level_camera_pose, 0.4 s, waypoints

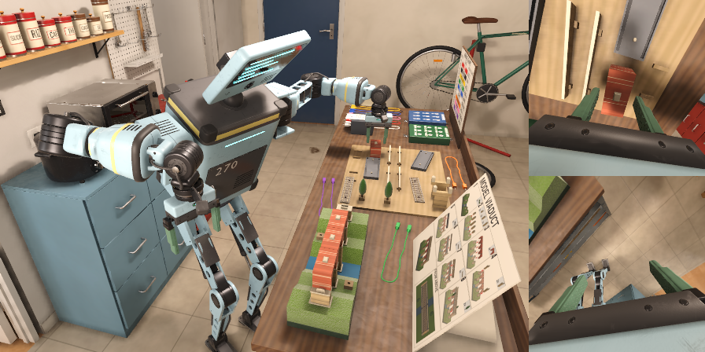R -192 573 751, 0 100 0, -74 0 -67, 110. L 467 713 1588, 0 100 0, -97 0 24, 61. Base. Camera 788, -2 48 88, 100 5 0
R452643438500600500426500433110 L617678647500600500403500524061 B500500500

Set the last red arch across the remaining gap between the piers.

L617685647
